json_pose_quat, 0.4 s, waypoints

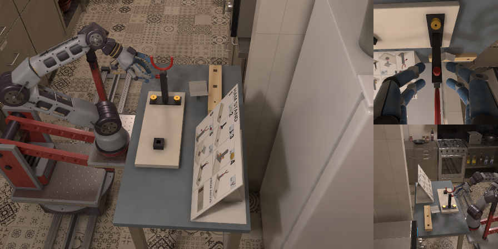R 535 22 191, 74 0 -67, 0 100 0, 38, tips 18 -27 147, 18 27 147, -18 29 147, -18 -30 147. Base. Camera 784 -1029 1121, -6 64 -76, 100 7 -2
{"arm": {"position": [0.535, 0.022, 0.191], "rotation": [0.405, -0.003, 0.914, 0.000], "gripper": 0.038, "thumb": [0.018, -0.027, 0.147], "index": [0.018, 0.027, 0.147], "middle": [-0.018, 0.029, 0.147], "ring": [-0.018, -0.030, 0.147]}, "base": [0.000, 0.000, 0.000]}

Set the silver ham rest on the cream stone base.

{"arm": {"position": [0.527, 0.022, 0.191], "rotation": [0.403, -0.003, 0.915, 0.000], "middle": [-0.018, 0.027, 0.147], "ring": [-0.018, -0.028, 0.147]}}
